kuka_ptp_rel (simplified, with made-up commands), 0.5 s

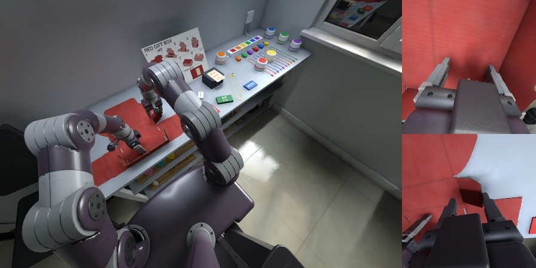R joints -2 44 15 74 4 42 1, 568 -161 60, 9 6 -99, -3 -100 -6, 61. L joints -21 38 23 85 10 32 -79, 464 11 16, 0 -9 -100, -100 3 0, 85. Torso joints 630. Base. Camera -8 -44 710, 39 -32 -86, -63 -78 0

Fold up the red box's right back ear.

R: PTP_REL {A1 -5.05, A2 -0.97, A3 -1.51, A4 -0.99, A5 -0.98, A6 3.20, A7 5.90}
R: GRIP(59.7)
L: PTP_REL {A1 -0.01, A2 0.04, A3 -0.03, A4 -0.05, A5 -0.03, A6 0.05, A7 0.04}
L: GRIP(85.6)
